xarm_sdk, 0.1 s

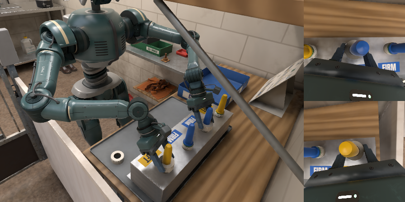R 627 -197 148, 55 9 -83, 16 -99 0, 53. L 628 74 149, 53 -13 -84, -24 -97 0, 54. Base. Camera 844 -551 690, -52 62 -58, 75 66 5
right.set_servo_cartesian([626.7, -197.1, 148.4, 179.9, -33.6, 9.2])
right.set_gripper_position(412)
left.set_servo_cartesian([628.1, 73.6, 149.2, -179.9, -33.3, -13.7])
left.set_gripper_position(415)
base.move(0.0, 0.0, 0.0)

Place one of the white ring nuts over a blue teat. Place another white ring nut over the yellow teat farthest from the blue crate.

right.set_servo_cartesian([624.8, -195.0, 144.4, 181.1, -33.0, -11.4])
right.set_gripper_position(337)
left.set_servo_cartesian([631.1, 74.6, 142.3, -179.6, -32.7, -34.4])
left.set_gripper_position(340)
base.move(-0.1, 0.1, 0.0)
